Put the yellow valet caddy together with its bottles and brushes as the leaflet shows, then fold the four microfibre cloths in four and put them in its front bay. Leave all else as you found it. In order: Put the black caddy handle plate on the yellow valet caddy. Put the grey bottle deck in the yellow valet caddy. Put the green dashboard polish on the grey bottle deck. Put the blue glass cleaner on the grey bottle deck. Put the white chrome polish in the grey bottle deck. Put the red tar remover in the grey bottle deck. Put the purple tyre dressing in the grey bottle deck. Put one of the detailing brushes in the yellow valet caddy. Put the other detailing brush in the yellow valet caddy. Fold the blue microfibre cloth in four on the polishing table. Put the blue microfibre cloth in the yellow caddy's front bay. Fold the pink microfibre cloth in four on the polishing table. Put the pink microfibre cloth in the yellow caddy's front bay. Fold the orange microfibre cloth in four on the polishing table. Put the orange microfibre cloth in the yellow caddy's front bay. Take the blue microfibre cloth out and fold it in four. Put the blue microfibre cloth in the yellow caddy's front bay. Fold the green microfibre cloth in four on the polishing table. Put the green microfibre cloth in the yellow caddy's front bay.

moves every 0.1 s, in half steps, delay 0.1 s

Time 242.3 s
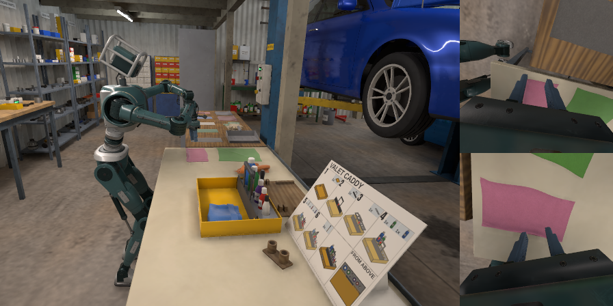C519 R446622673508600501556496417036e434583599 L429613730500600500599500517036e380551786

R510506519501532506500
R510506519501532506500e504488520
R510506519501532506500e506478518
R512504517501532506500e504484518
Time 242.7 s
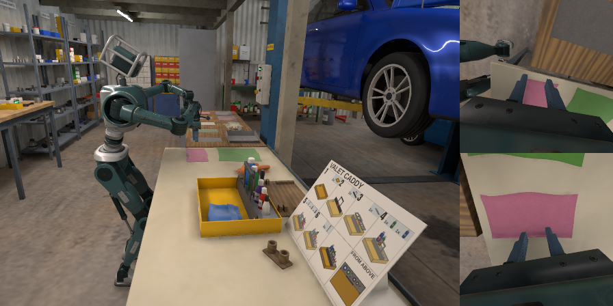C519 R447624677503600500536498407036e434583604 L429613730500600500599500517036e380551786

R510504517501530506500e500498518
R505504512500520504500e499502512
hold
hold
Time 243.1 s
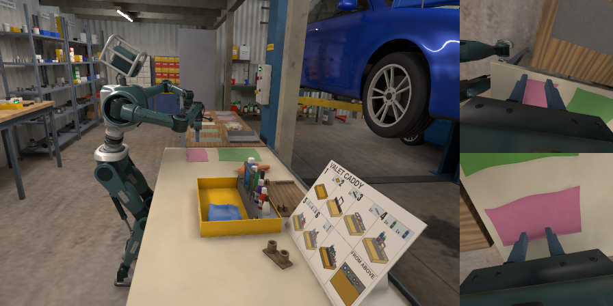C519 R449625680499600499516500401036e435581607 L429613730500600500599500517036e380551786

hold
hold
R498522500
R498544500500500498500
R496558498
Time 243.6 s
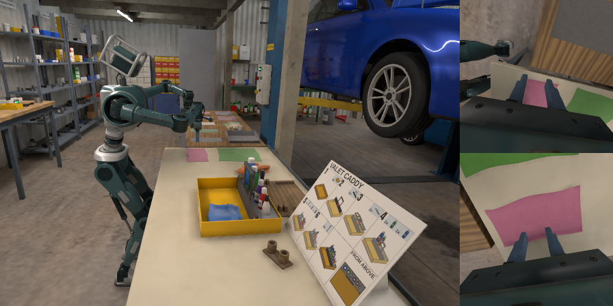C519 R449626680499600500516500401036e435582607 L429613730500600500599500517036e380551786

R496556498502498498500
R496556498
R496552498
R498532498
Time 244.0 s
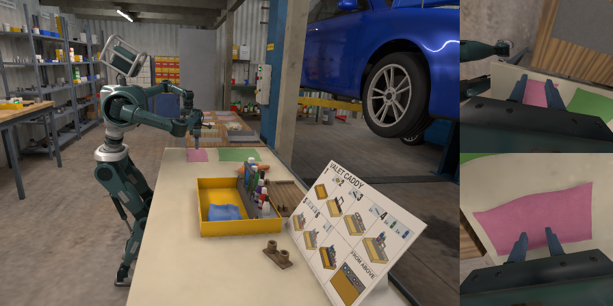C519 R448638680500600500517500401036e433588606 L429613730500600500599500517036e380551786

R498512500
hold
R500500500
hold
R500508500
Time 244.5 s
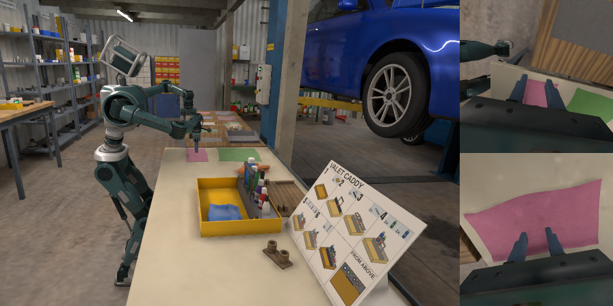C519 R448642680500600500517500401036e432590606 L429613730500600500599500517036e380551786

R500518500
R500524498498502500500
R500522498
R500512500
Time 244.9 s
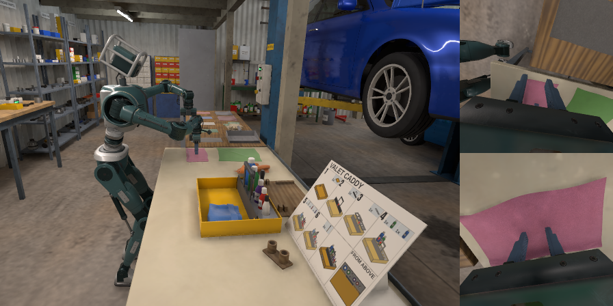C519 R448646679500600500516499401036e432591606 L429613730500600500599500517036e380551786

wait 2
R500500500
R500502500
R500506500
R500508500
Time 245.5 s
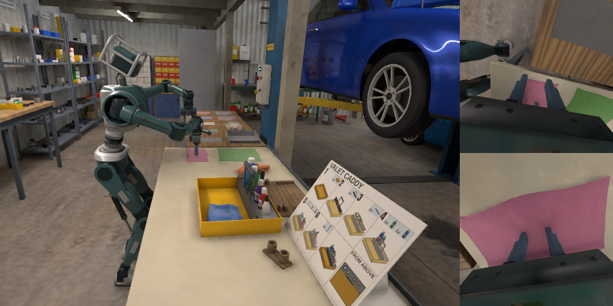C519 R448647680500600500516500401036e432592606 L429613730500600500599500517036e380551786

R500508500
R500506500
R500508500
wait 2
R500508498500500502497
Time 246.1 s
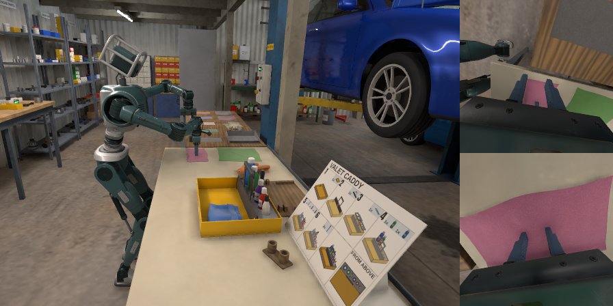C519 R448648680501600500516500401036e431593606 L429613730500600500599500517036e380551786

hold
R500506498498500500497
hold
R500506498500500500497
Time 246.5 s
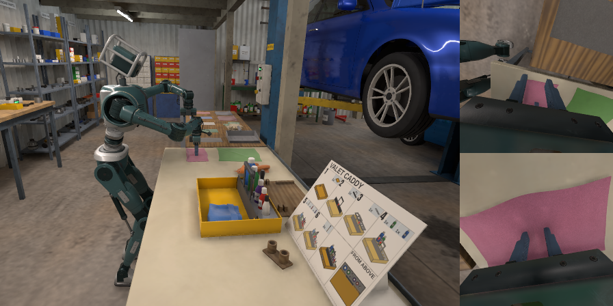C519 R448648680500600500516500401031e431593606 L429613730500600500599500517036e380551786

hold
R500508498500500500497
hold
R498506498498500500497
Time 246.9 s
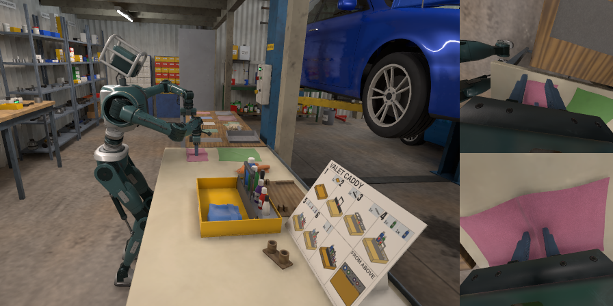C519 R448648680501600501516501401026e431593606 L429613730500600500599500517036e380551786

hold
R500506498498500502497
hold
R500508498500500500497
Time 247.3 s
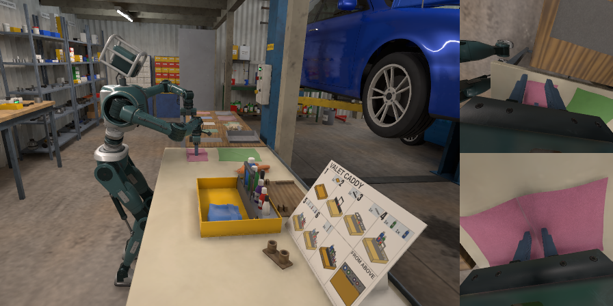C519 R448648680500600500516500401022e431593606 L429613730500600500599500517036e380551786

hold
R500506498500502500497
hold
R500508498498500500497
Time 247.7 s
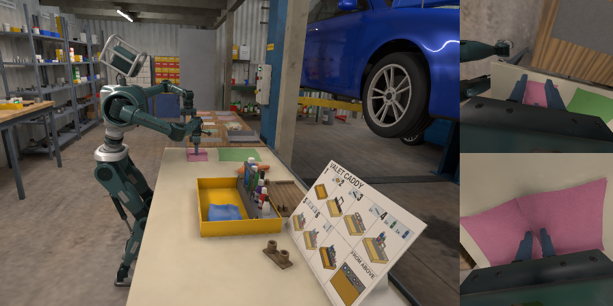C519 R448648680500600501516501401018e431593606 L429613730500600500599500517036e380551786

hold
R500506498498500500497
hold
R500506498500500502497
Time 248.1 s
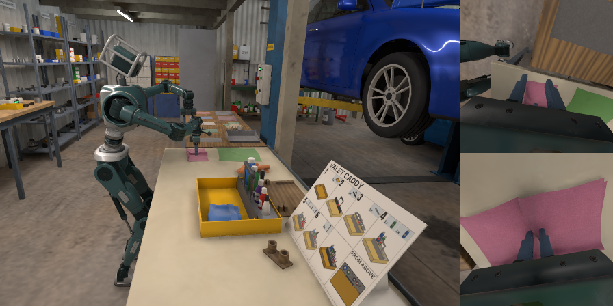C519 R448648680501600500516500401013e431593607 L429613730500600500599500517036e380551786

hold
R500508498500500500497
hold
R498506498498500500497
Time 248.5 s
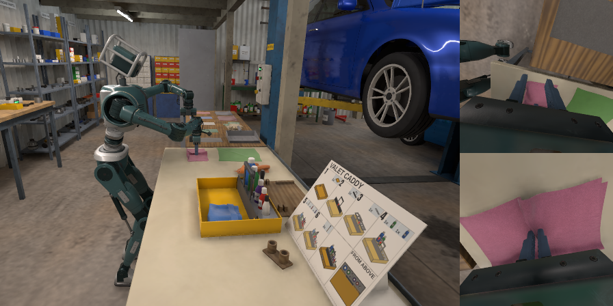C519 R448648680501600501516501401007e431593606 L429613730500600500599500517036e380551786

hold
R500508498
hold
R500506498
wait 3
R500508498
hold
hold
R498494498
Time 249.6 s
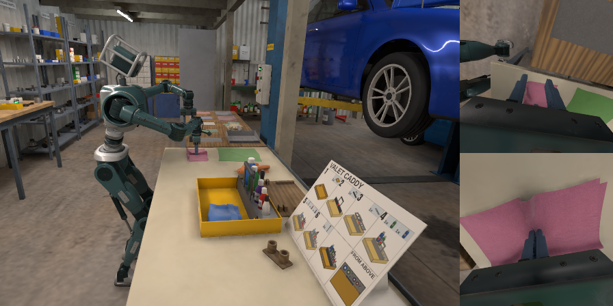C519 R448648680500600500516500401002e431593607 L429613730500600500599500517036e380551786

R498480498
R500468500
R500464500
R500464498500502502500
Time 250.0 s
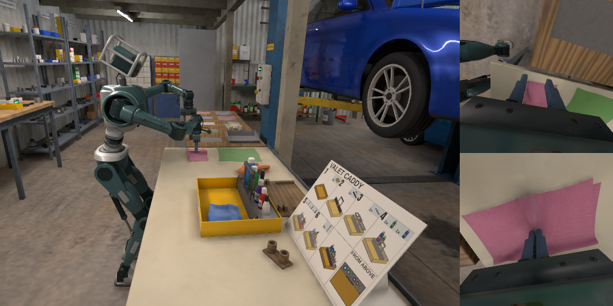C519 R448643680500600500516500401002e432591606 L429613730500600500599500517036e380551786

R500468500
R500480500
hold
hold
